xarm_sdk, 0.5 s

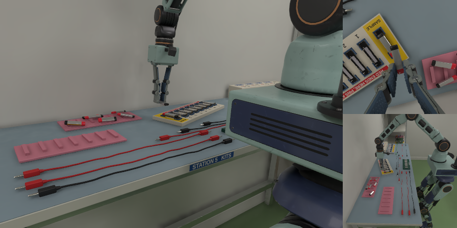R 584 -31 83, -1 7 -100, 0 100 7, 15. Base. Camera -188 500 284, 77 -58 -27, -60 -80 4
arm.set_servo_cartesian([583.6, -31.0, 82.7, 176.0, -0.8, -179.7])
arm.set_gripper_position(95)
base.move(0.0, 0.0, 0.0)

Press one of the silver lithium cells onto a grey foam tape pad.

arm.set_servo_cartesian([566.9, -87.6, 69.3, 175.3, 0.0, -161.6])
arm.set_gripper_position(66)
base.move(-0.1, 0.0, 0.0)
